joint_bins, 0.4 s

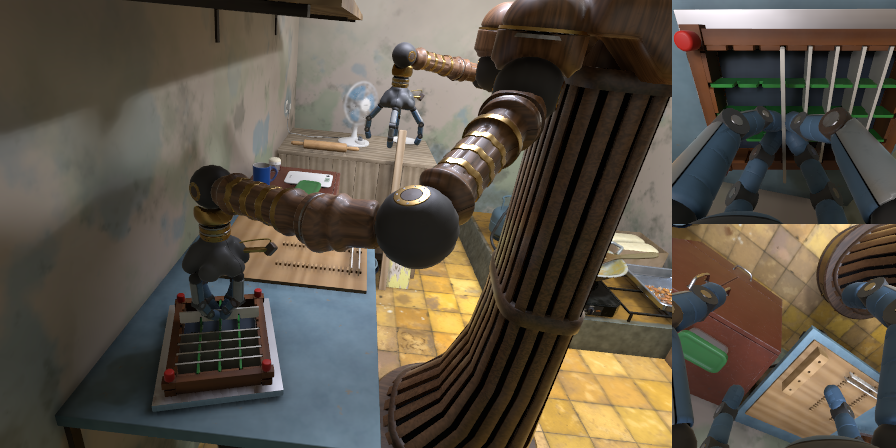R joints 97 83 -86 146 89 -98 -42, 372 -411 298, 0 0 -100, 0 100 0, 157, tips 0 -89 179, 89 0 179, 0 88 179, -88 0 179. L joints 72 72 -100 98 71 -83 10, 625 468 86, -1 -1 -100, -95 32 1, 6, tips 0 13 178, 13 0 178, 1 -13 178, -13 1 178. Torso joints 458. Base. Camera 262 1150 665, 17 -89 -43, -97 -22 8

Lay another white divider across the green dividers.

128 128 128 128 128 128 128 206 128 128 128 128 128 128 128 128 128 128 128 128 128 127 128 127 127 129 128 0 128 128 128 128 128 128 128 128 128 128 128 128 128 128 128 128
